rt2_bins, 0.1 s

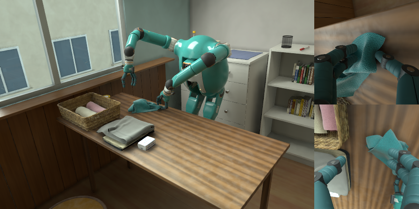R 621 -202 967, 17 1 -99, -98 -8 -17, 77, tips 0 -47 145, 12 46 147, -12 46 147. L 470 -36 789, -13 -53 -84, 19 82 -55, 32, tips 0 24 145, 12 -25 147, -12 -25 147. Base. Camera 1740 1143 1557, -66 -64 -40, -67 74 -6

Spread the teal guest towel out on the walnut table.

0 128 128 128 128 128 128 99 128 128 128 128 128 128 128 128 128 128 128 127 140 125 128 185 128 128 128 128 128 128 128 128 128 128 128 128
